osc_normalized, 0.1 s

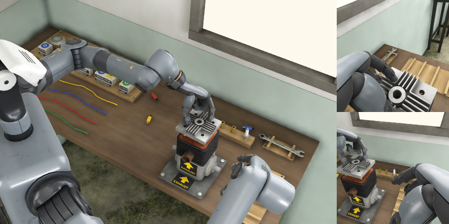R 515 -277 279, -27 49 -83, 88 48 0, 71, tips 16 -13 122, 29 105 124, 6 44 75, -13 40 66. L 567 -19 228, -13 -42 -90, -99 14 7, 31, tips 15 -14 124, 26 -77 125, 6 -45 63, -14 -43 57. Base. Camera 14 -780 1219, 35 60 -72, 87 -48 2

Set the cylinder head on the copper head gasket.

[0.000, 0.000, 0.000, 0.000, 0.000, 0.000, -0.47, 0.000, 0.000, 0.000, 0.000, 0.000, 0.000, 0.000, 0.000, 0.000, 0.000, 0.000, 0.000, 0.001, -0.009, -0.005, 0.000, 0.000, 0.000, 0.67, 0.000, 0.000, 0.000, 0.000, 0.000, 0.000, 0.000, 0.000, 0.000, 0.000, 0.000, 0.000, 0.000, 0.000, 0.000]
